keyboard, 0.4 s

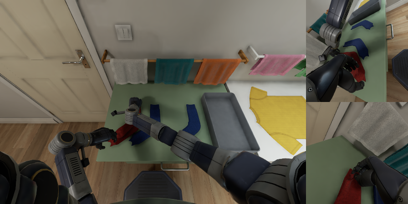R -128 730 469, -1 96 27, -4 -27 96, 0, tips 15 49 121, 26 54 125, 3 56 125, -13 49 122, -28 51 110. L -233 671 199, 0 100 0, -79 0 -62, 46, tips 15 -16 124, 21 -77 125, 4 -77 125, -13 -78 122, -28 -80 109. Base. Head 0 55. Camera 1559, 0 82 57, 100 0 0

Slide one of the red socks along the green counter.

R> f3 s1 k3 L> x1
